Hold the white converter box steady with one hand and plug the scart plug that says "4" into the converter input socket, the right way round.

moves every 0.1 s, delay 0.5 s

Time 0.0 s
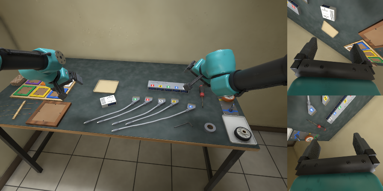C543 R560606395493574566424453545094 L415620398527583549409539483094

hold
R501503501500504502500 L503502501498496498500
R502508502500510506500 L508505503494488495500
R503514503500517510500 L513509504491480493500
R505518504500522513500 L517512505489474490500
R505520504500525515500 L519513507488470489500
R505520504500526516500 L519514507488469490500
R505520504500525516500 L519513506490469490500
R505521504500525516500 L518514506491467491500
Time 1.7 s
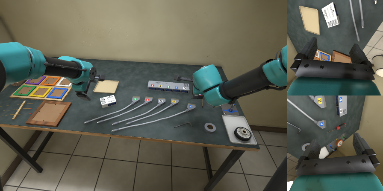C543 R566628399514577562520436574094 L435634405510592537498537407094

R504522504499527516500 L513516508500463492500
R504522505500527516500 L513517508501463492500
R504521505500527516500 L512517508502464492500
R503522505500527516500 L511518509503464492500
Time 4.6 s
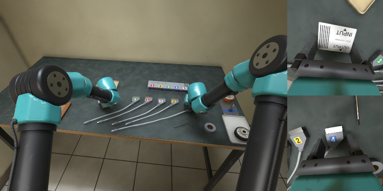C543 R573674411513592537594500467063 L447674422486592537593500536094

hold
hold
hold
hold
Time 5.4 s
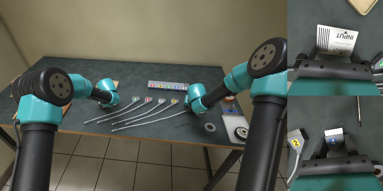C543 R573675411513592537594500467047 L447675423486592538594500535090

R492473501500499500500 L498491499500507500500
R482466502500493500500 L495490499501517500500
R472466505500487500500 L492494500500526500500
R470471505500486500500 L492496501500526500500
R474482504500487500500 L494498501500522500500
R477489504500487500500 L494498501500520500500
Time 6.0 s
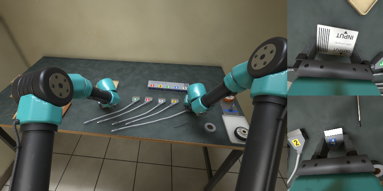C543 R572671411513592537595500467046 L447674423487592538595500532090

R478490503500487500500 L494499500500519500500
R479491503500487500500 L494499500500519501500
R479494503500487500500 L495499501500519501500
R478495503500487501500 L495500502500519500500
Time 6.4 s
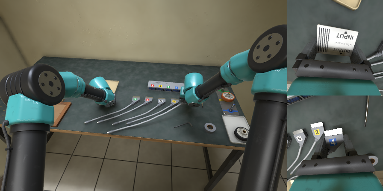C543 R561658413506592539599500484046 L444672423501591541600500498090

R479495503500488500500 L495500501500519500500
R476495503500486500500 L494500501500522500500
R473496503499484500500 L494500502499525500500
R471496504499482500500 L494500503500527500500
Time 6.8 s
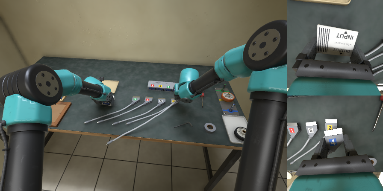C543 R550654415498592539600500507046 L441671423514591538594500466090

R468497504500480500500 L493499504500530500500
R465498504500479500500 L492500504500532500500
R462498504499478500500 L492501505500534500500
R461499504499476500500 L493502505500534500500
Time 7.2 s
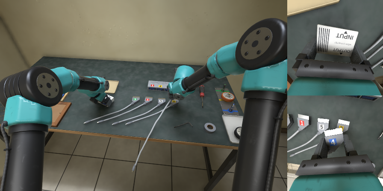C543 R540652416489592538596500528046 L439671424525591532579500438090

R459501504500475500500 L494504504500530500500
R458503504500476500500 L496507504500524500500
R457504504500476500500 L498508503500515500500
R457505504500475500500 L499507501500506500500
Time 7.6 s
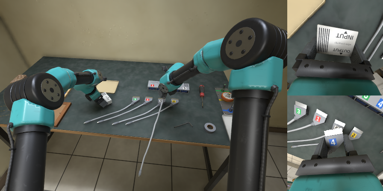C543 R527651418479592534585500552046 L436671425536591519547500412090

R456506504500475500500 L499504500
R455509504500475500500
R452512504500475500500 L500500500500500500500
R450515504500476500500
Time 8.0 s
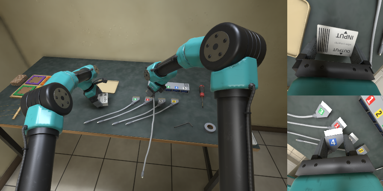C543 R509652420469592524561500579046 L434674427540591503508500400090

R448520505500478500500
R448525505500482500500
R455527503500488500500
R467526502500495500500
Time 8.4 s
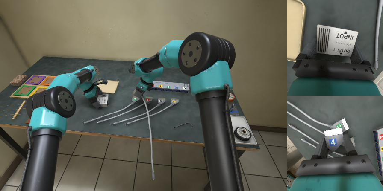C543 R489655422462592511528500596046 L434675427540591502505500400090

R477522501
R486517500
R493509500
hold
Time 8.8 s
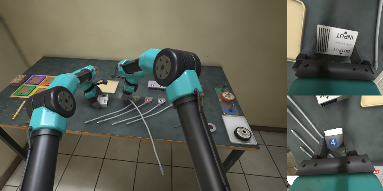C543 R467665424461592499498500600046 L434675427540591502505500400090

R500500501
hold
R500500500
hold
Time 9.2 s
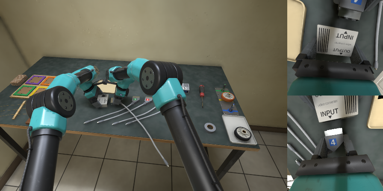C543 R458674424461592498495500600046 L434675427540591502505500400090

R495500498500499501500
R489500497
R488500498
R492501499
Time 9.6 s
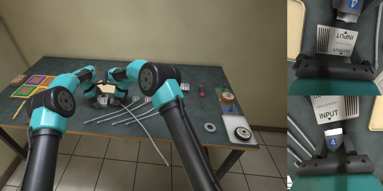C543 R458674425461592498495500600046 L434675427540591502505500400090

R497502501
R498502502
R496501501 L502501500
R493500499500500501500 L503501500500500499500
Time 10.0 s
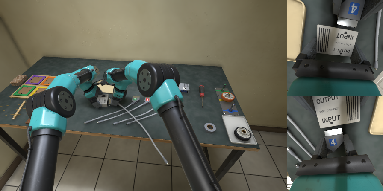C543 R454674424461592498495500600046 L434675427540591502505500400090

R492500498 L504501500
R491500498500500502500 L506501500500500499500
R490500499 L508502501500500498500
R488501499500500503500 L510502501
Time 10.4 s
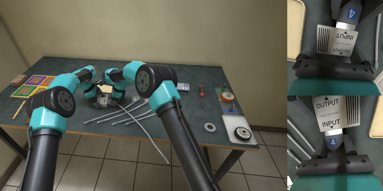C543 R453674424461592497495500600046 L434675427540591502505500400090

R488501498 L511502500
R490501498
R493500499 L508502500
R496500499500500501500 L505501500500500499500
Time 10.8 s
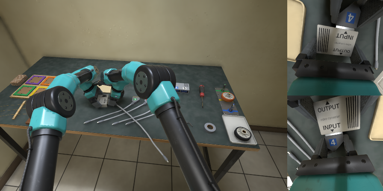C543 R451674424460592497495501600046 L433675428541591502505500400090

R499499499500500500500 L502501499
R501499499501500499500 L499500499500499500500
R502499500 L498500500500499501500
hold
hold
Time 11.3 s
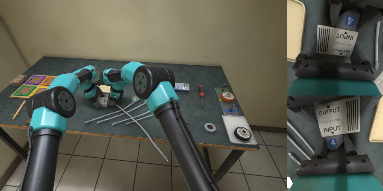C543 R450674424460592498495501600046 L434675427541591502504500400090

L497500500
hold
R501499500 L498500500
R500499500500500500517 L499501500500500500510
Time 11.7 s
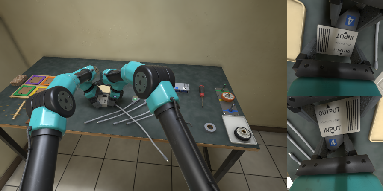C543 R451674424460592498495500600046 L434675427541591502505500400090

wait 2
R500500500
hold
R502496500 L498495500
R504489500 L496489500
R509479501 L492480500
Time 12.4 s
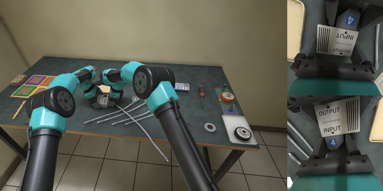C543 R450674424460592498495500600063 L434675427541591502505500400094

R513472501 L488471499
R517465501 L486464499
R518462501 L486462499
R519463501 L488463500
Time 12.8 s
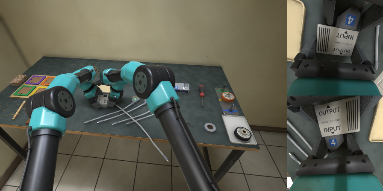C543 R451673424460592498495500600063 L433674427541591502505500400094

R518465501 L490465500
R515471501 L493471499
R512478501 L495479499
R507488501 L497488500
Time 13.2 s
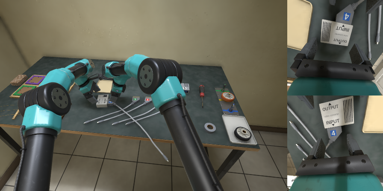C543 R458657424460592498495500600063 L427658427541591503505501400094

hold
hold
hold
hold
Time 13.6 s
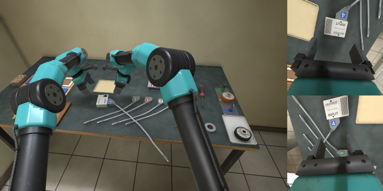C543 R464646424460592498495500600063 L424647427541591503505501400094

hold
hold
hold
hold
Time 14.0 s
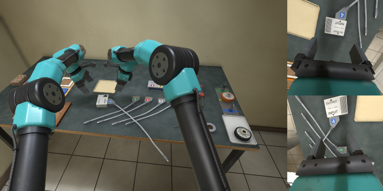C543 R465644425460592498495500600063 L423645427541591502505500400094

hold
hold
hold
hold
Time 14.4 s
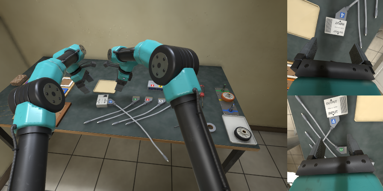C543 R465644425460592498495500600063 L423645427541591502505500400094

hold
hold
hold
hold
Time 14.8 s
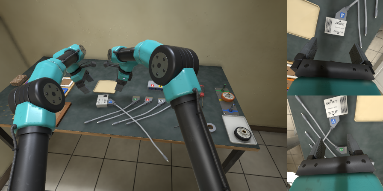C543 R465644425460592498495500600063 L423645427541591502505500400094

done
